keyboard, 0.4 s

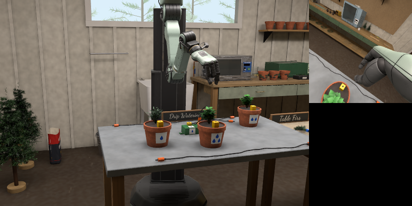R 290 192 1398, 23 97 -1, 39 -10 -91, 14, tips 20 33 149, 21 79 150, 8 52 89, -13 49 80. Base. Camera 543, 0 21 98, 100 0 0

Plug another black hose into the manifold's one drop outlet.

> d42 f26 w39 k4 q16 j1 x1
